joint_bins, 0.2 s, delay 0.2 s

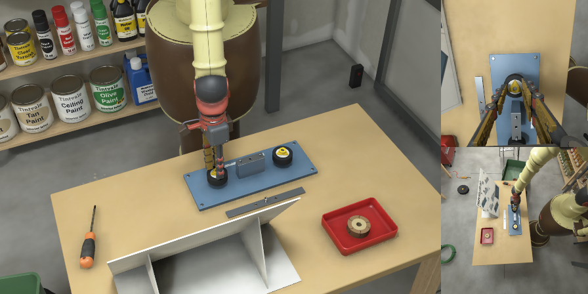R joints 12 17 47 98 0 17 -108, 481 -93 77, 1 0 -100, -99 -10 -1, 34. Torso joints 384. Base. Camera 1492 -328 1166, -70 17 -70, 28 96 -4

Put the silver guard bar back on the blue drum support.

125 124 125 129 127 134 132 74 128 128 128 128
